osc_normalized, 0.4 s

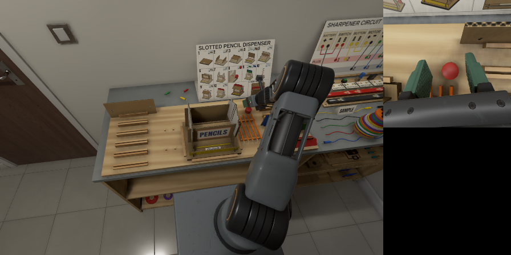R 591 -234 84, 58 9 -81, 17 -99 0, 54. Base. Head -8 55. Camera 11 156 753, 57 -8 -82, -14 -99 0

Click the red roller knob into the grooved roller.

[0.001, -0.003, -0.083, 0.000, 0.000, 0.000, -0.14, 0.000, 0.000, 0.000, 0.000, 0.000]
